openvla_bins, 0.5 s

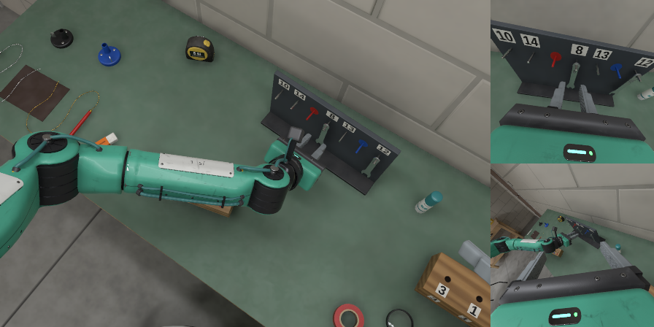R 330 103 548, -39 -53 75, 91 -10 40, 110. L 148 -41 934, 52 -42 74, 79 58 -22, 29. Camera 971, 0 -37 -93

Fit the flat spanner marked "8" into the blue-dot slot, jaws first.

128 128 128 128 128 128 255 145 110 143 126 128 128 60
